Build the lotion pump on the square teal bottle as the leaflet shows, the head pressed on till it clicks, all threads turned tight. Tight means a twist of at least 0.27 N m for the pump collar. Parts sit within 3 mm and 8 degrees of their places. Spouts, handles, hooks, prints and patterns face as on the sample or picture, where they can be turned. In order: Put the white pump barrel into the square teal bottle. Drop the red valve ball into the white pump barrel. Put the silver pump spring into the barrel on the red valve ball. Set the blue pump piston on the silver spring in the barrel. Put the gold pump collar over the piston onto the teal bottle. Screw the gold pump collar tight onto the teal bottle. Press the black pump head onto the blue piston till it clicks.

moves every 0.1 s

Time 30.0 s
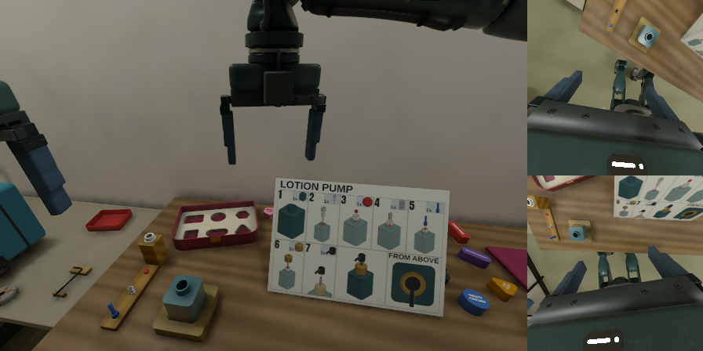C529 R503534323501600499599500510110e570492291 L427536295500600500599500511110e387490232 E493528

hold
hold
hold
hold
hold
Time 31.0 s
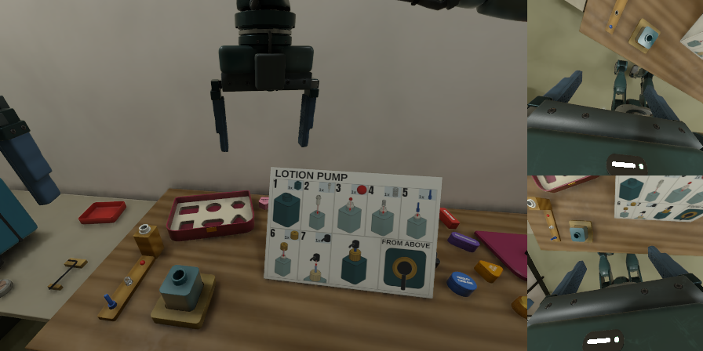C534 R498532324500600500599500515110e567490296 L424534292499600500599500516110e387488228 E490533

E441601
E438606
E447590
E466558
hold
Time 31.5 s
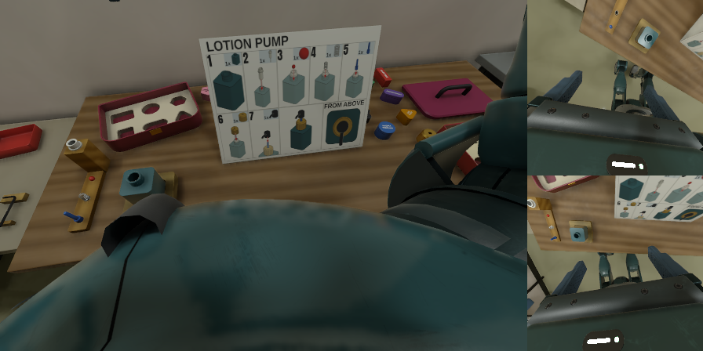C560 R473523326501600500591500541110e546481317 L410524275499600500591500541110e391479204 E475559

hold
hold
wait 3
E501497
E509478
E521449
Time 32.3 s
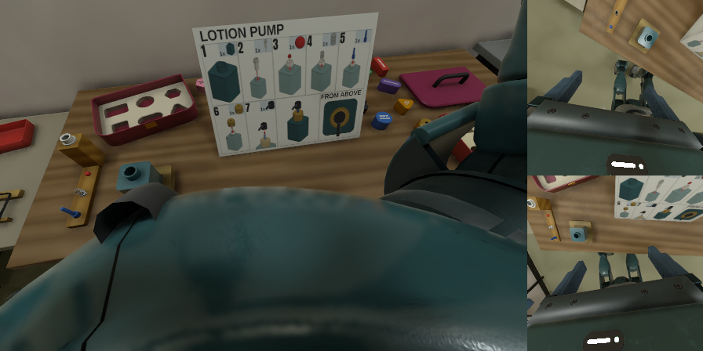C560 R472522326501600500591500541110e546480317 L409524275499600500591500542110e391479203 E475559

E534420
E539408
E535417
E523446
hold
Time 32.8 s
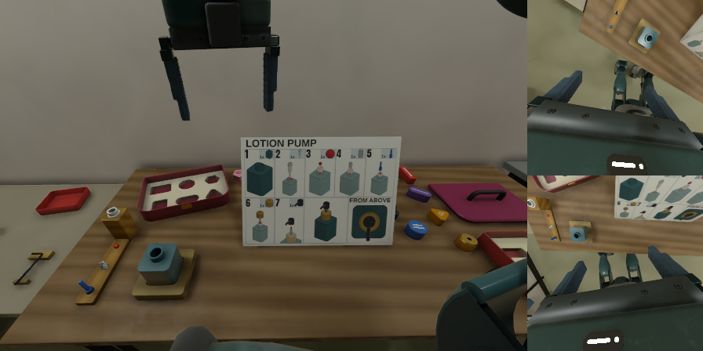C537 R488531324500600500597500526110e559489303 L418532284499600500597500526110e388487217 E484536

hold
hold
hold
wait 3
L498500500
L493499500501498500500
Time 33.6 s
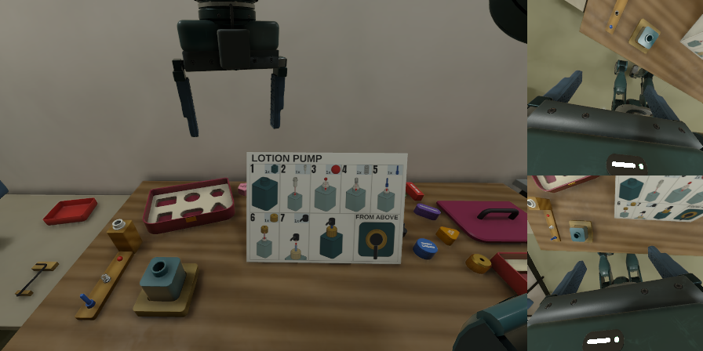C535 R490531324500600500597500524110e561489302 L418533285499600500597501524110e387488218 E485534

L487497499503497499500
L480496498504495498500e494507486
L474495497504494498500e493509482
L468495496505492498500e492512479
L463497494506491497500e489518477
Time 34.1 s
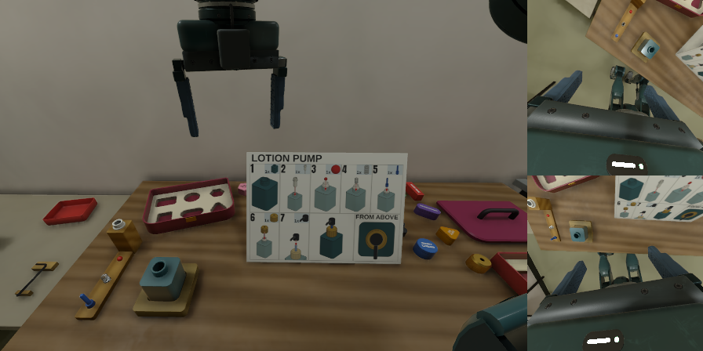C535 R490531324500600500597500524110e560489302 L405531284503600508594495535110e384492211 E485534

L459500491507491496500e487522475
L456503490507491495500e486526475
L455508489506491494500e485530477
L456514489505492493500e484536481
L458520490505492492500e485539483
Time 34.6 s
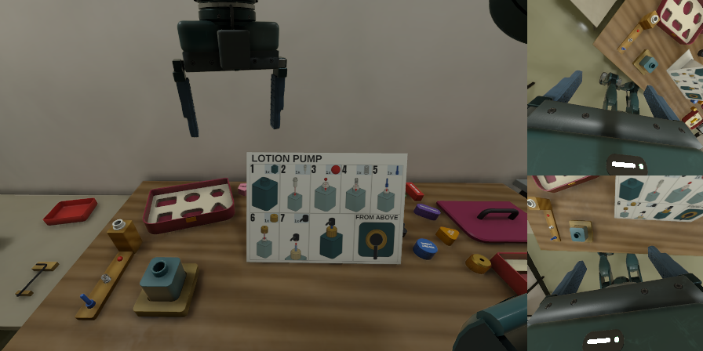C535 R490532324500600500597500524110e561489302 L383535279512597520586479547110e376507199 E485534

L460527492505494492500e485543488
L465533496504496492500
L472538502502498492500
L480541508501501492500e487544510
L488542515500503493500e487544519
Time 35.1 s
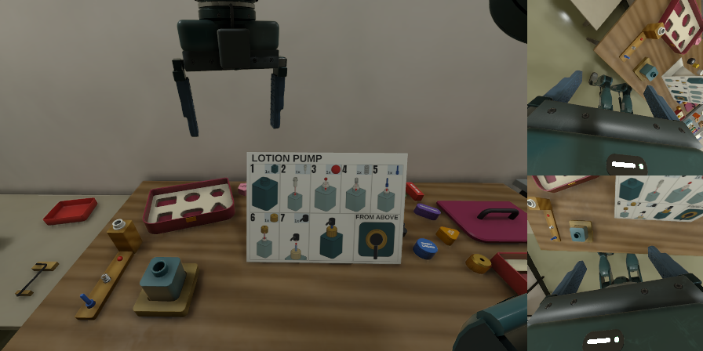C535 R490531324500600500597500524110e561489302 L368554280526593526579464549110e368530197 E485534

L497542522499506494500
Re500500500 L504541527498508496500e492537532
L510537532498510498500e493528536
L516530536498512501500e497523540
L520526537497514503500e499517544
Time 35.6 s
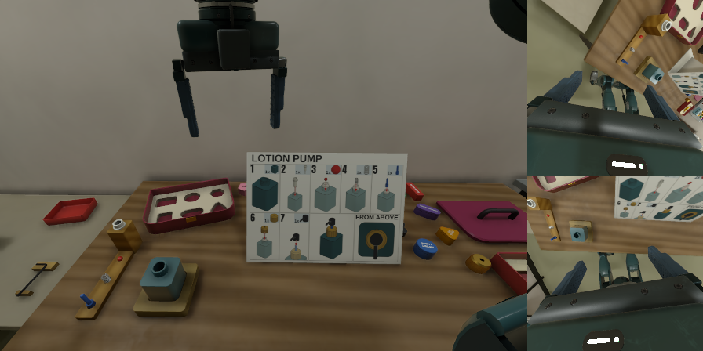C535 R490532324501600500597500524110e561490302 L373573296534593516585462536110e365549215 E485534

L521521537497514505500e501509545
L522513536498514507500e503502543
L522508534498514509500e506499544
L520504531498513510500e507493539
L518502528498512511500e508490536
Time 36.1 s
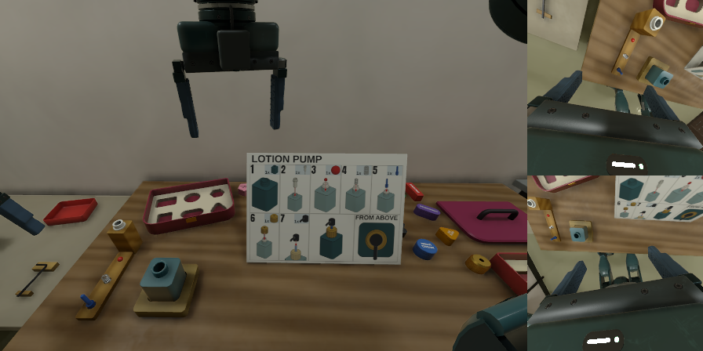C535 R490532324501600500597500524110e561489302 L384578313523597505596477515110e367550237 E485534

L515498525498510511500e509489533
L513496522499509511500e509486530
L510495518499508510500e508486523
L508494515499507509500e507488519
L506494512500505508500e507489514
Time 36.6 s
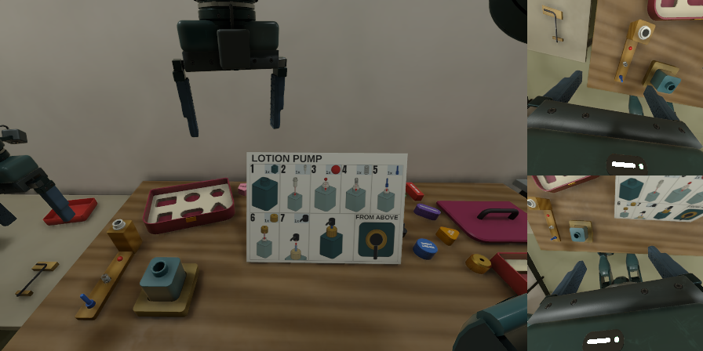C535 R490532324501600500597500524110e561490302 L390576323505600500600495500110e372543252 E485534

L504495508500503506500e505491510
L502497505500502504500
hold
hold
hold
L502503503500500500460
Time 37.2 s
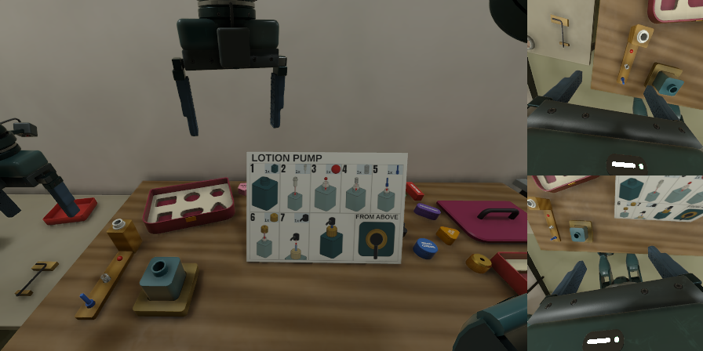C535 R490531324500600500597500524110e561489302 L390574325500600500600500498110e373540255 E485534

L505506508500500500460
L510511515500500500460
L514516522500500500460
L518521528500500500460
L520524532500500500460
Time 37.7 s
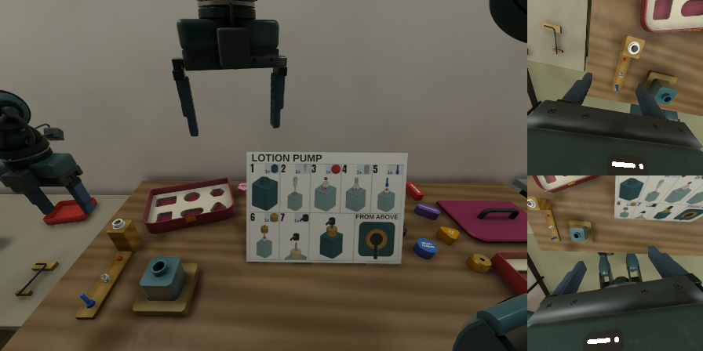C535 R490531324501600500597500524110e561489302 L396581334500600500600500498073e378542262 E485534

L520525532500500500465
L517526528
L511524518
L506520509
L502512503
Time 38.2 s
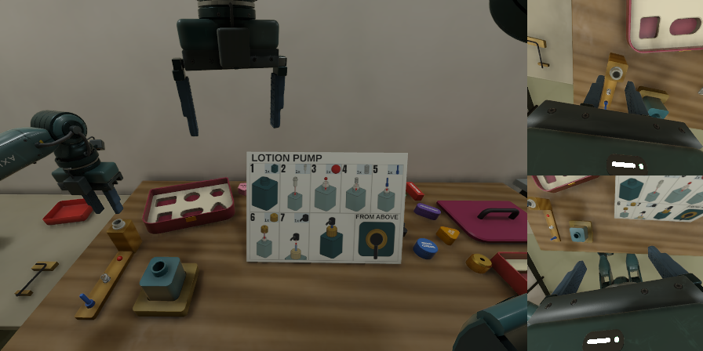C535 R490531324501600500597500524110e560489302 L404593345500600499600500498038e387547273 E485534

L500506501
hold
hold
hold
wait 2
L501505498
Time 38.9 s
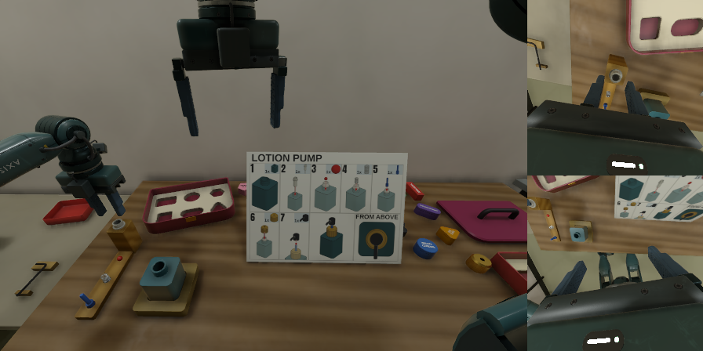C535 R490531324500600500597500524110e561489302 L404594346500600500600500498038e387547273 E485534

L502510497
L501516497
L501518499
L501516500
L501511500
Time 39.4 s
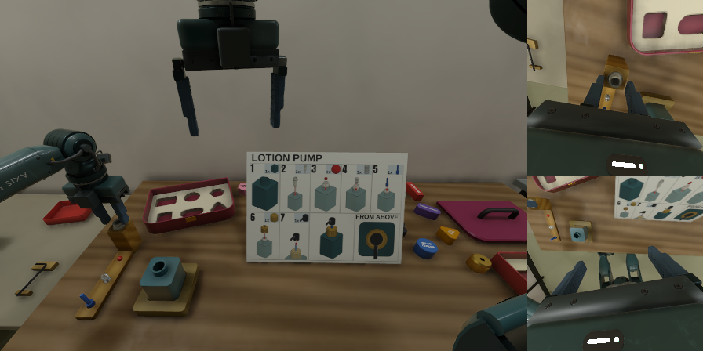C535 R490531324500600500597500524110e561489302 L404602345500600500600500498038e386551272 E485534

L500505500
L500502500
hold
L500500500500500500480
hold
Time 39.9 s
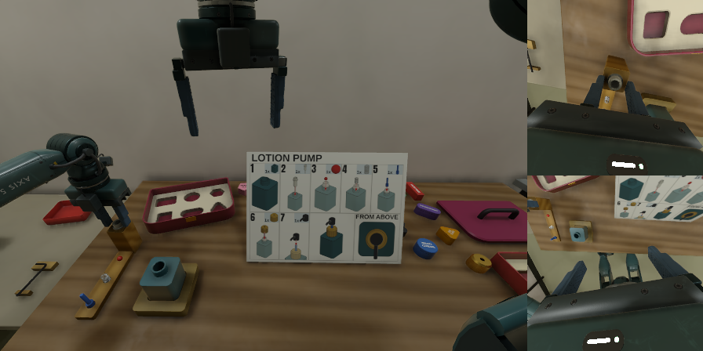C535 R490531324500600500597500524110e561489302 L404603345500600500600500498036e386551272 E485534

hold
hold
hold
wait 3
L500494500
L500488500
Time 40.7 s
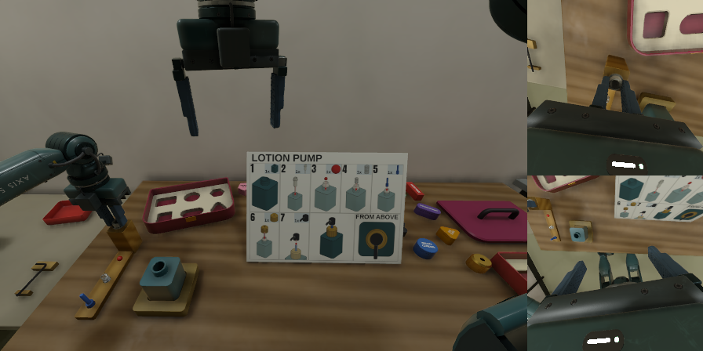C535 R490531324501600500597500524110e561489302 L404602345500600500600500498022e386551272 E485534

L500480500
L500475500
L500469500
L501465499
L506461495
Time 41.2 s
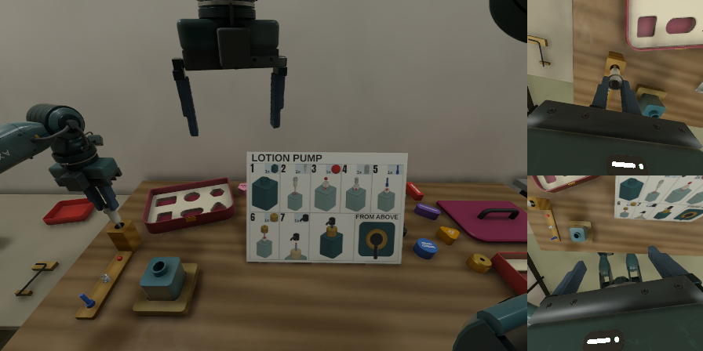C535 R490531324501600500597500524110e561489302 L405587344500600500600500498022e386545272 E485534

L514462489
L526472480
L535485473
L540493469e494494493
L541495468e494488492
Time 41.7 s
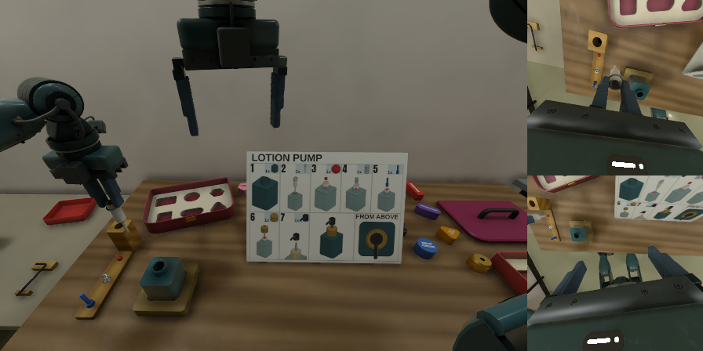C535 R490531324501600500597500524110e561489302 L420576332499600501600501498022e384540269 E485534

L542496467499500499500
L541497468
L540498469
L537499471
L530501477
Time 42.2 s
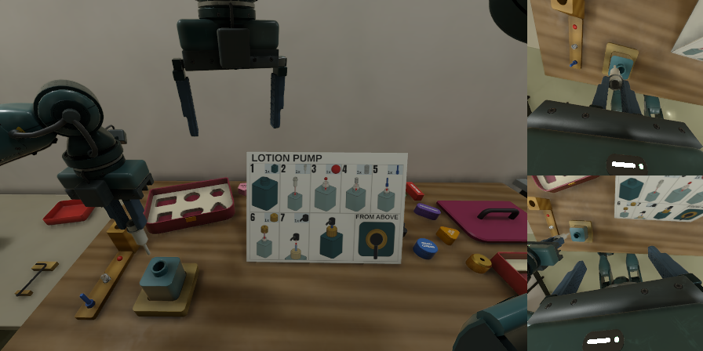C535 R490531324501600500597500524110e560489302 L440575316500600501600500498022e383538269 E485534

L520505484
L511505492
L504503497
L501501500
hold
hold
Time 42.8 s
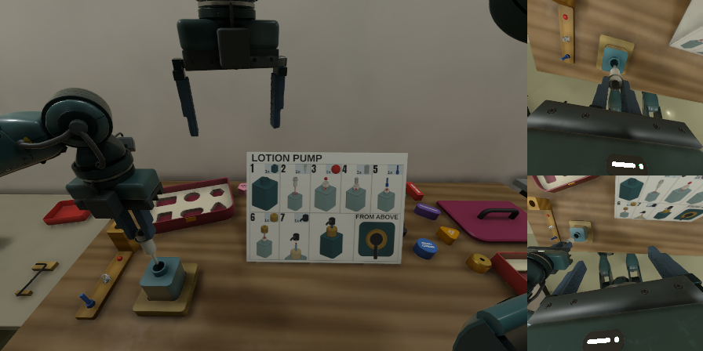C535 R490531324500600500597500524110e561489302 L444576313500600500600500498022e384538270 E485534

hold
hold
L499504501
L498509501
L499517501
L500523500
